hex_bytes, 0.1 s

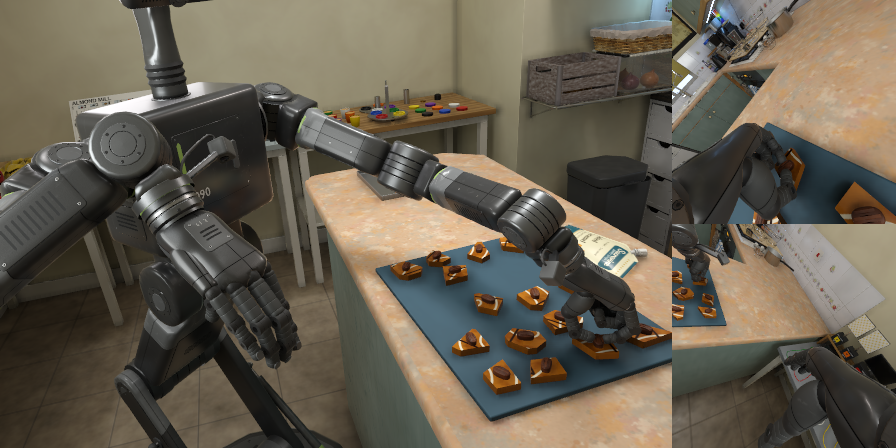R -130 327 458, 0 100 0, 82 0 -58, 96, tips 15 -12 123, 21 106 124, 4 106 125, -13 107 122, -28 104 102. L 344 523 619, 0 100 0, -97 0 25, 3, tips 18 -33 107, 19 -57 108, 7 -44 70, -10 -41 63, -21 -40 56. Base. Camera 1458, -4 42 91, 99 10 0

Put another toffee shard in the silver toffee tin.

7FA80380280080080000080080080080080080080080080080080080080080080075D82C7857FF7FF837FFF8008008008008008008008008008008007EA7FB8027EB800800800
